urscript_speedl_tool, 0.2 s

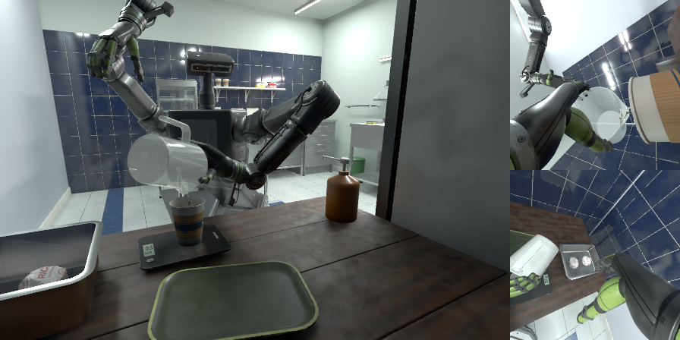R -333 -84 710, 0 100 0, -34 0 -94, 96, tips 15 -12 123, 21 106 124, 4 106 125, -13 107 122, -28 104 102. L -173 140 640, -39 -12 -91, 80 45 -41, 96, tips 16 10 122, 21 -117 116, 5 -115 120, -12 -111 119, -28 -109 99. Camera 1087, 0 22 97, 100 0 0

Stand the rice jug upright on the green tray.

speedl(in_tool([0.001, -0.004, -0.001, 0.00, 0.00, 0.00]), a=5) # right
rq_move(0) # right
set_thumb([0.000, 0.000, 0.000]) # right
set_index([0.000, 0.000, 0.000]) # right
set_middle([0.000, 0.000, 0.000]) # right
set_ring([0.000, 0.000, 0.000]) # right
set_little([0.000, 0.000, 0.000]) # right
speedl(in_tool([0.001, 0.000, -0.003, 0.00, 0.00, 0.00]), a=5) # left
rq_move(0) # left
set_thumb([0.000, 0.000, 0.000]) # left
set_index([0.000, 0.000, 0.000]) # left
set_middle([0.000, 0.000, 0.000]) # left
set_ring([0.000, 0.000, 0.000]) # left
set_little([0.000, 0.000, 0.000]) # left
